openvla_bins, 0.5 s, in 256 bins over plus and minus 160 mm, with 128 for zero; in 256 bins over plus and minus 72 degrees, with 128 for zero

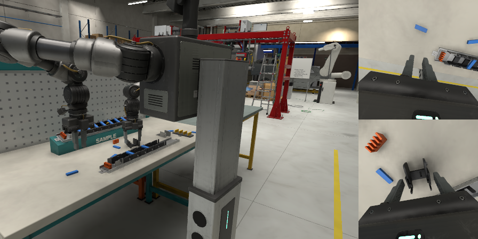R -275 122 1336, -3 97 23, 80 -11 58, 76. L -403 105 917, -4 97 23, 56 -17 81, 22. Base. Camera 476, 4 -97 -23

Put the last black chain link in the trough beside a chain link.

128 132 129 128 129 128 111 128 128 128 128 128 128 52 128 128 128
